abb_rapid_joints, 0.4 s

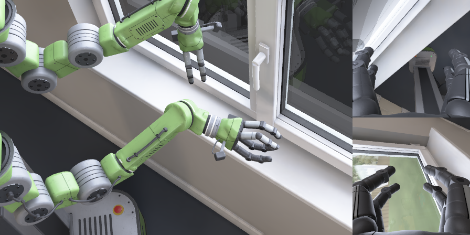R joints -22 3 47 62 104 69 27, 728 -136 1148, 87 -43 -23, -27 -2 -96, 49, tips 18 -35 146, 18 31 146, -18 31 146, -18 -31 146. L joints 0 14 90 13 110 159 -160, 566 198 1138, 0 0 -100, 0 -100 0, 126, tips 18 74 147, 18 -74 147, -18 -74 147, -18 74 147. Torso joints 788. Camera 564 -813 2555, -5 50 -86, 98 -13 -12
T_ROB_R: MoveAbsJ [-21.6,3.0,47.3,61.8,103.6,69.0,26.9], vmax, fine, tool0;
T_ROB_R: g_MoveTo 49.4;
T_ROB_R: Set_thumb [18.4,-34.9,146.2];
T_ROB_R: Set_index [18.4,30.5,146.2];
T_ROB_R: Set_middle [-18.4,30.5,146.2];
T_ROB_R: Set_ring [-18.4,-30.6,146.2];
T_ROB_L: MoveAbsJ [0.0,13.5,89.9,13.4,110.2,159.2,-159.8], vmax, fine, tool0;
T_ROB_L: g_MoveTo 126.1;
T_ROB_L: Set_thumb [18.4,74.0,146.6];
T_ROB_L: Set_index [18.4,-74.1,146.5];
T_ROB_L: Set_middle [-18.4,-74.1,146.5];
T_ROB_L: Set_ring [-18.4,74.1,146.5];
Set_torso [788.5];

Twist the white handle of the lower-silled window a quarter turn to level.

T_ROB_R: MoveAbsJ [-18.2,-7.0,45.3,69.6,104.8,37.3,25.3], vmax, fine, tool0;
T_ROB_R: g_MoveTo 53.8;
T_ROB_R: Set_thumb [18.4,-34.8,146.4];
T_ROB_R: Set_index [18.4,34.9,147.0];
T_ROB_R: Set_middle [-18.4,34.9,147.0];
T_ROB_R: Set_ring [-18.4,-34.9,147.0];
T_ROB_L: MoveAbsJ [0.0,13.6,89.8,13.5,110.2,159.2,-159.8], vmax, fine, tool0;
